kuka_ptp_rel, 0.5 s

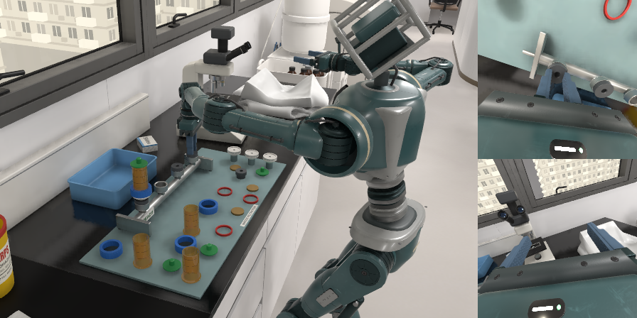R joints 70 103 -69 127 2 -24 -88, 492 -427 1195, 100 1 -1, 1 -100 1, 110. L joints 94 16 -102 54 -80 84 -119, 601 128 957, -1 -1 -100, -40 92 -1, 22. Torso joints 403. Base. Camera -373 1225 1662, 51 -73 -45, -81 -59 3

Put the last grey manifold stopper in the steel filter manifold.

R: PTP_REL {A1 0.14, A2 0.07, A3 -0.26, A4 0.06, A5 -0.35, A6 0.02, A7 0.29}
L: PTP_REL {A1 2.42, A2 1.99, A3 0.52, A4 7.75, A5 0.27, A6 1.22, A7 5.68}
L: GRIP(55.4)
